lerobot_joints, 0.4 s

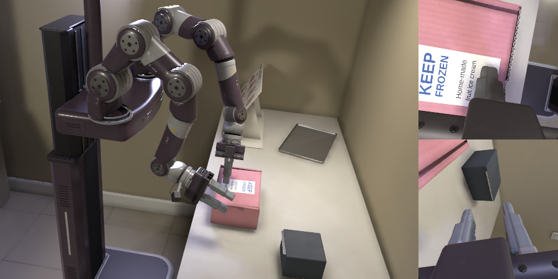R joints 10 35 79 84 2 -89 -94, 438 -263 934, 92 -20 -32, 33 0 94, 40. L joints -26 44 39 76 -106 -26 48, 421 -94 902, 0 -47 -88, -100 -2 0, 0. Torso joints 816. Base. Camera 477 -1278 1667, -9 88 -46, 99 15 8
{"right_j1.pos": 9.7, "right_j2.pos": 34.7, "right_j3.pos": 78.8, "right_j4.pos": 84.2, "right_j5.pos": 2.3, "right_j6.pos": -88.7, "right_j7.pos": -93.5, "right_grip.pos": 42, "left_j1.pos": -26.4, "left_j2.pos": 43.6, "left_j3.pos": 39.1, "left_j4.pos": 76.3, "left_j5.pos": -105.8, "left_j6.pos": -25.8, "left_j7.pos": 47.7, "left_grip.pos": 0, "t1.pos": 816.2, "forward.pos": 0.0, "left.pos": 0.0, "turn_left.pos": 0.0}

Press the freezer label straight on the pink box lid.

{"right_j1.pos": 9.7, "right_j2.pos": 34.7, "right_j3.pos": 78.7, "right_j4.pos": 84.1, "right_j5.pos": 2.3, "right_j6.pos": -88.6, "right_j7.pos": -93.5, "right_grip.pos": 42, "left_j1.pos": -26.5, "left_j2.pos": 44.9, "left_j3.pos": 39.8, "left_j4.pos": 75.0, "left_j5.pos": -104.4, "left_j6.pos": -25.6, "left_j7.pos": 46.3, "left_grip.pos": 0, "t1.pos": 816.3, "forward.pos": 0.1, "left.pos": -0.1, "turn_left.pos": 0.0}
